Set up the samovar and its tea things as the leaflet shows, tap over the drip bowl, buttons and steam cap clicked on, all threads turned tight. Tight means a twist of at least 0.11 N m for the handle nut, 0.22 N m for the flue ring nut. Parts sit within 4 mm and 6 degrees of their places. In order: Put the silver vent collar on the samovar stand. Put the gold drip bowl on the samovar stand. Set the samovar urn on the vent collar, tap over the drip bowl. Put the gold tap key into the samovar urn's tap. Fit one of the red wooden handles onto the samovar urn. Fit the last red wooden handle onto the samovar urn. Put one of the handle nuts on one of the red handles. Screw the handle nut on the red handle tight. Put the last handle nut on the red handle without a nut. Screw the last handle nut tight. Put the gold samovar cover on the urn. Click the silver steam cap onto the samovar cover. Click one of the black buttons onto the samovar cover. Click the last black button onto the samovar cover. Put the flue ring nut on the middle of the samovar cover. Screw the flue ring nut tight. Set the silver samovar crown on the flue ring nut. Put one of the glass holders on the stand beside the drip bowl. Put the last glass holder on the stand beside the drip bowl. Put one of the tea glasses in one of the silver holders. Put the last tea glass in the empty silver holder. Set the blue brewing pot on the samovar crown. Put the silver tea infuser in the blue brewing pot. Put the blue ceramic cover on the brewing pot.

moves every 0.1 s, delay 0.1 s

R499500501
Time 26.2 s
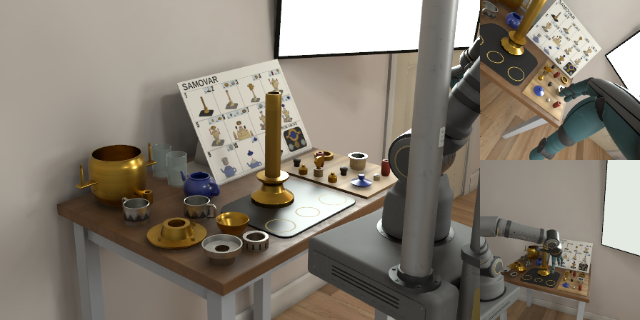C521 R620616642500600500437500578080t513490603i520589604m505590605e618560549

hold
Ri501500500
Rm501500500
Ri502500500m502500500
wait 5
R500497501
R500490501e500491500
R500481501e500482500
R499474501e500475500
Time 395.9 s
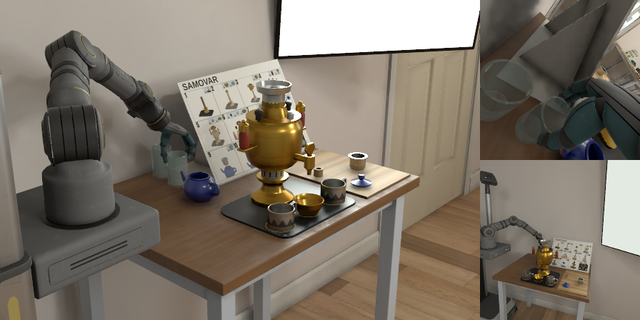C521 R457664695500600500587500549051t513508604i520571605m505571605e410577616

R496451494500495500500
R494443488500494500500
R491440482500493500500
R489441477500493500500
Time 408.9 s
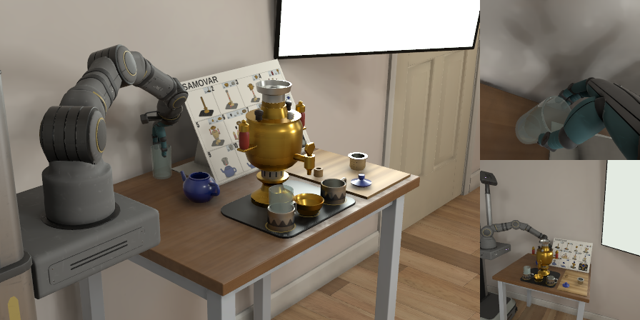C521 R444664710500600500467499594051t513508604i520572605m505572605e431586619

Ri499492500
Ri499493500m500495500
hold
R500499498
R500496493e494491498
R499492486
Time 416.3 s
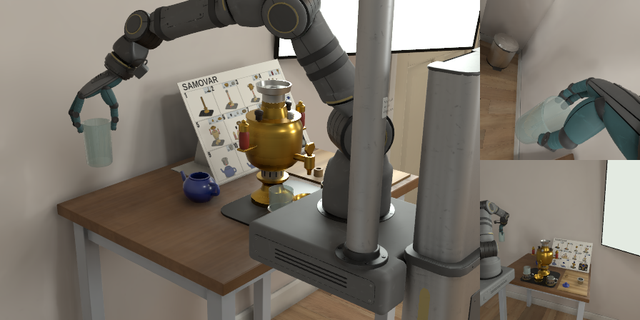C521 R430602587499600499400499490051t513508604i520571605m505571605e527544559

R532448521500507499500
R535451524500507499500
R536453528500507500500
R536457532500507500500
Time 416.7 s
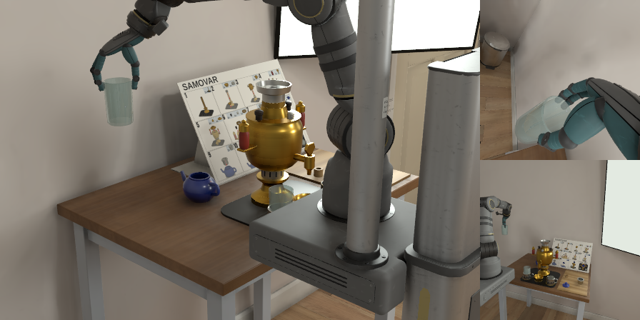C521 R440586594500600500400500498051t513508604i520571605m505571605e535540561

R535461538500507500500
R534466542500507499500
R535471546500507499500
R536476547500507499500
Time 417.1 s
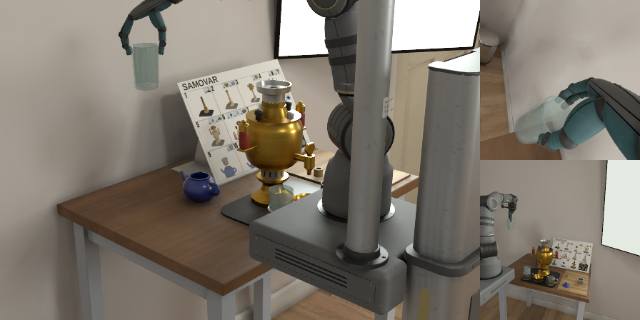C521 R454570609500600500400500508051t513508604i520571605m505571605e543538565

R538480548500507500500
R541485547500507500500
R544488545500506500500
R547492543500506500500e498501506
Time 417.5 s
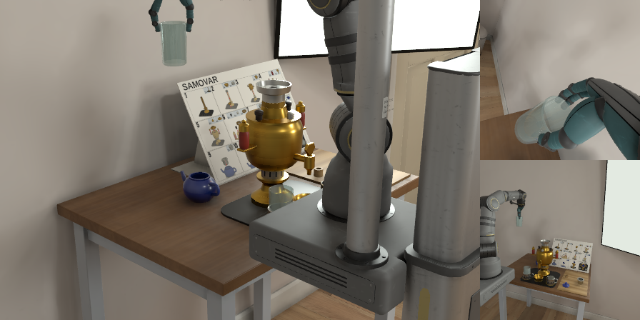C521 R469563626500600499402500517051t513508604i520571605m505571605e543539568

R549494541500506500500
R551497538500506499500
R553500535500506499500
R556503532500506499500
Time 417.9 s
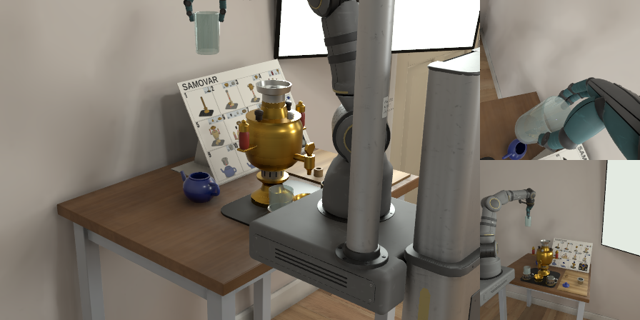C521 R484561639499600499403500524051t513508604i520571605m505571605e542539569

R557505529500506500500
R558508526500506500500
R558511523500506500500
R558515520500506499500
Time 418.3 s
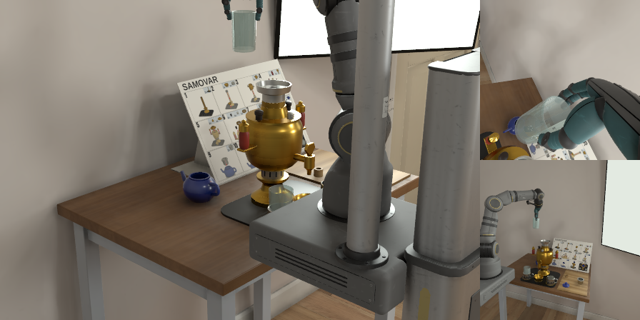C521 R508564652499600499405500532051t513508604i520571605m505571605e545539573

R558519517500506499500
R556525515500507499500
R554530512500507500500
R551536509500507500500e503500503
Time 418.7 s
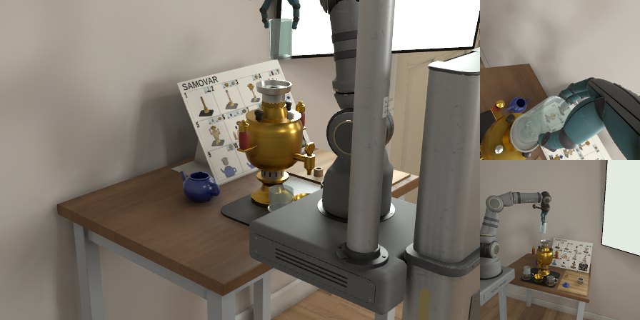C521 R529571658499600499408500539051t513508604i520571605m505571605e548539574

R547540506500507499500e501501503
R540546504500508499500e500501503
R535550502500508499500
R530554502500508500500
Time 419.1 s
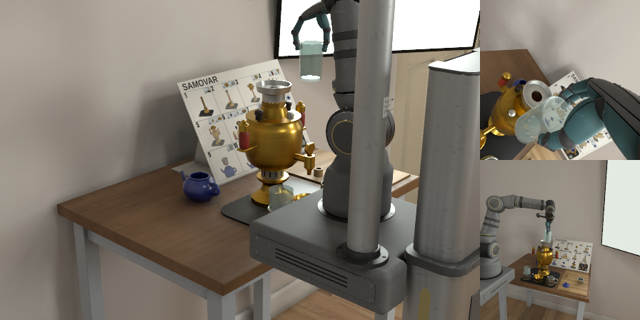C521 R546587660499600499412500548051t513508604i520571605m505571605e548539576

R526557503500507499500
R521559505500507499500
R517560506500507499500
R513561506500507500500e487514529
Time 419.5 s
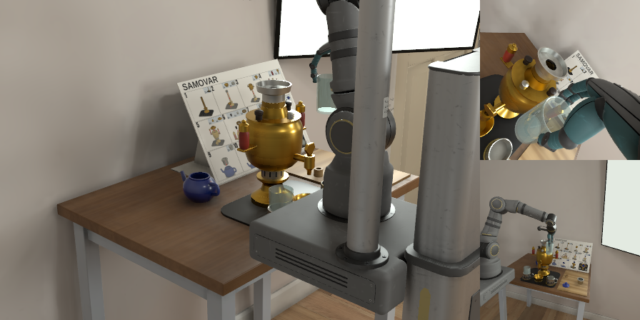C521 R554606661499600499416500555051t513508604i520571605m505571605e546541581

R511562506500507500500e488517531
R508562505500507499500e489519531
R506562504501507499500e493520530
R503560502501507499500e494520529
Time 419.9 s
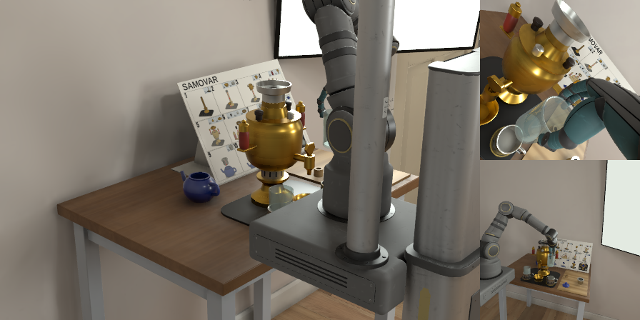C521 R559629663499600499422500562051t513508604i520571605m505571605e542547592

R501554501500506500500e496520526
R500535500500504500500
hold
R500502500
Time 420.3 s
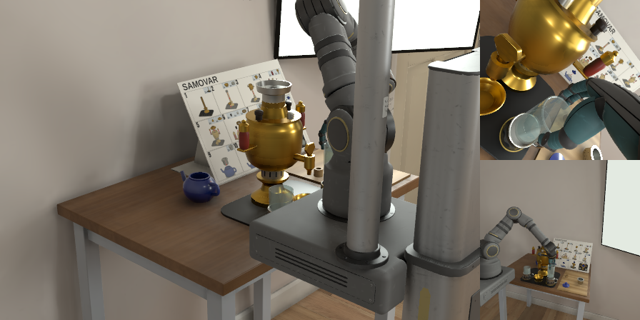C521 R560649664499600499427500568051t513508604i520571605m505571605e540555602

hold
hold
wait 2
R498499500
hold
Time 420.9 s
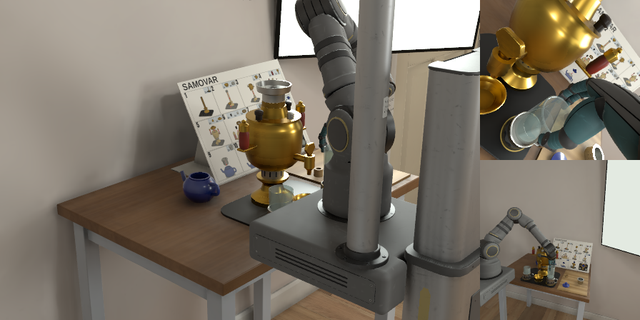C521 R559649664500600499427500568051t513508604i520571605m505571605e540554602

hold
hold
R500501500501500500500
R500504499
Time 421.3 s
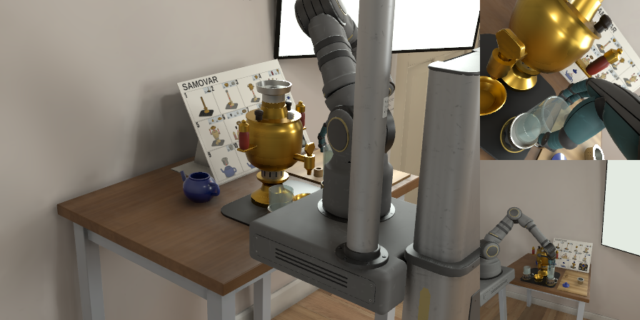C521 R559649664500600500427500568051t513508604i520571605m505571605e540554602

R500507499
R500511500
R500519501
R500527500
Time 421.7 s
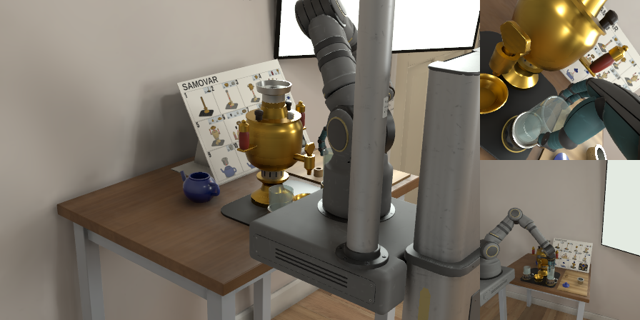C521 R559653663499600500427499568051t513508604i520571605m505571605e540555603

R500526500
R500519500
R500509500
hold
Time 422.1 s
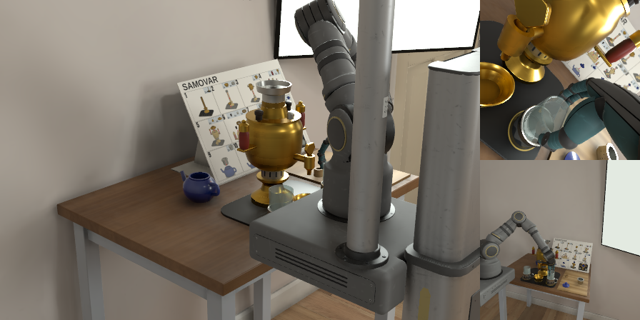C521 R559661663499600500427499568051t513508604i520571605m505571605e541560608

hold
Rt501509500i499494500m501496499
R500500500t500503500i500498500m500499500
Rt500499500i500501500m500501500
Rt500499500i500502500
Rt500498500i500502500m500502500
Rt500498500i500502500m500503500
Rt500494500i500505500m500506500
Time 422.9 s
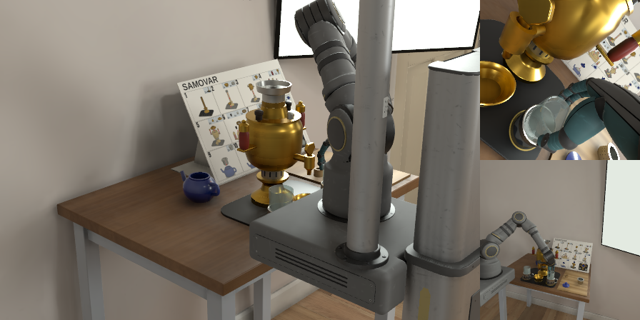C521 R559662663500600500427499568055t512506604i520574605m505573605e541561608

Rt500493500i500506500m500507500
Rm500505500
hold
R499497500
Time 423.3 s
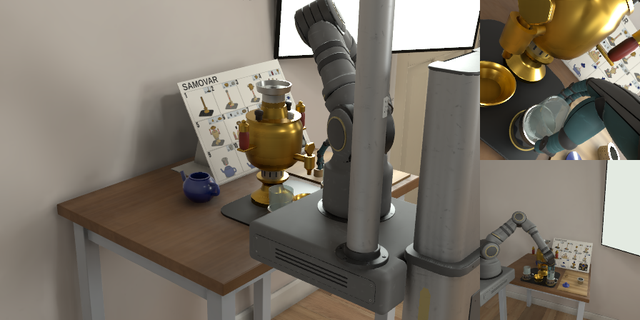C521 R559662663500600500427499568068t512499604i520579605m505580605e541561608

R499486501
R499471501500501500500t500497500i500503500m500502500
R499455500500504500500t500492499i500506500m500508500e497475473
R499444500500507500500t500491499i500507500m500509500e497470463
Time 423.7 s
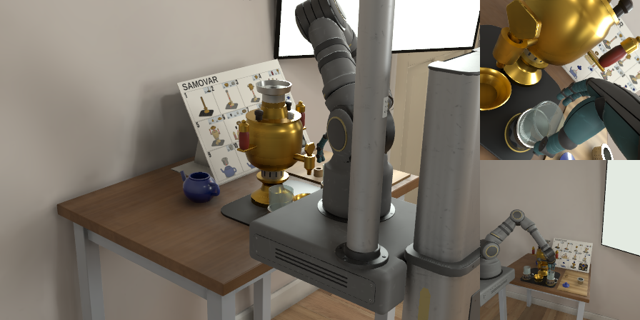C521 R559653663500600501428499569074t512496604i520583605m505582605e540555603

R497437500500509500500e500468457
R494436501500510500500i500503499e504470454
R491437502500510500500i500502499
R488438504500510500500
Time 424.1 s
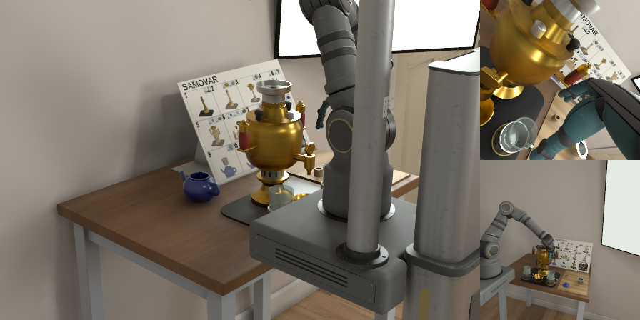C521 R557629664500600501437499578080t512489603i520586605m505589605e541544586

R485439508499510500500i500503499
R481441512499510500500e507490471
R474445517499510500500e497496482
R467449519500510500500e487500490
